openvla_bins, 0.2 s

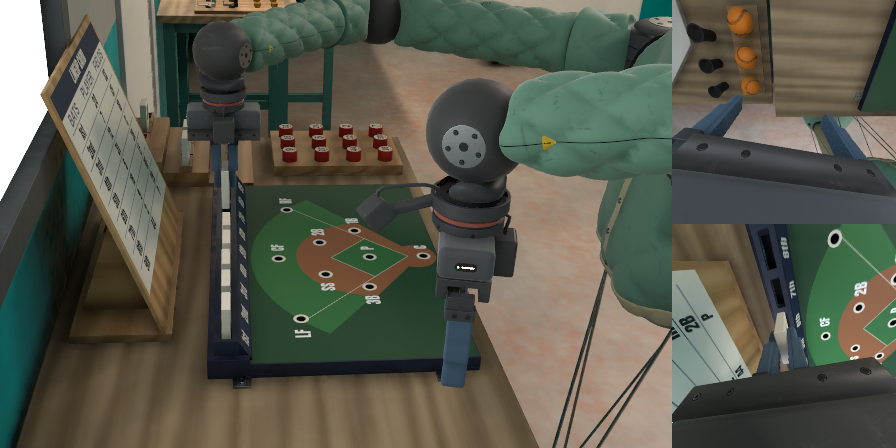R -177 -73 1427, -4 89 46, 99 -2 11, 11. L 113 106 850, -3 89 45, 13 -45 88, 110. Base. Camera 1538, 4 -89 -45

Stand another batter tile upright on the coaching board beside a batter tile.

130 137 122 128 128 128 1 128 128 128 128 128 128 255 128 128 128
